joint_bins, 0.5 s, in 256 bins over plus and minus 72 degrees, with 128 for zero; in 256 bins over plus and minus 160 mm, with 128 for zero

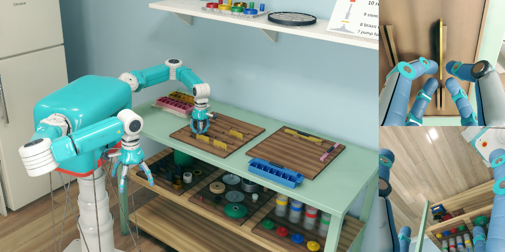R joints 86 82 -61 117 109 -98 -34, 391 -315 206, 0 0 -100, 0 100 0, 126, tips 0 -73 123, 72 0 123, 0 72 123, -72 0 123. L joints 53 84 -50 118 -89 87 -16, 390 378 61, -1 -1 -100, 46 -89 0, 18, tips 0 16 123, 16 0 123, 0 -16 123, -16 0 123. Torso joints 398. Base. Camera 989 -1382 1006, -31 84 -44, 93 36 2

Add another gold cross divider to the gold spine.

128 128 128 128 128 128 128 255 128 128 128 128 128 128 128 128 128 128 128 128 125 127 127 128 125 125 128 38 128 128 128 128 128 128 128 128 128 128 128 128 128 128 128 128
